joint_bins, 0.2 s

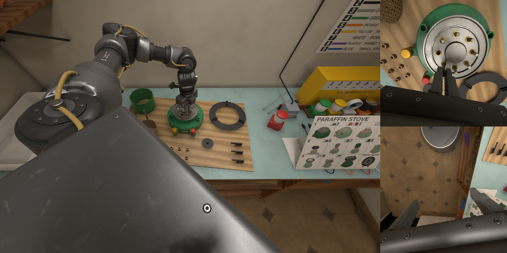R joints 133 43 -113 139 -72 26 -148, 375 -274 444, 0 0 -100, 48 88 0, 110. L joints 79 55 -103 93 -68 -7 37, 484 433 155, 0 0 -100, 100 1 0, 6. Torso joints 896. Base. Head 43 56. Camera 102 49 780, 41 39 -83, 69 -73 0

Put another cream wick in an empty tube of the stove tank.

128 128 128 128 128 128 128 255 126 127 128 127 130 127 128 1 128 128 128 128 128 128
